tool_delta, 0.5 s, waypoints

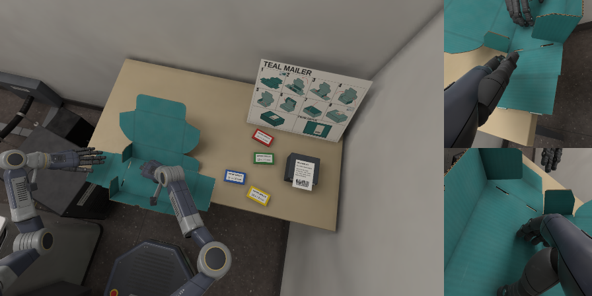R -276 1017 204, -1 100 0, -91 -1 42, 84, tips 15 -3 124, 21 95 126, 4 97 124, -13 97 121, -28 97 106. L -577 986 232, 4 100 -6, -93 1 -36, 28, tips 56 -104 74, 27 -143 97, 4 -151 105, -17 -145 97, -40 -123 85. Base. Camera 1883, 0 95 32, 100 0 0

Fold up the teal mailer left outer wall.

R501497511501501500498t500502501i500499500m500499501r500500501l500500500 L595535529517491469501t501500500i501500500m500496495r499499500l500500500 B500500500
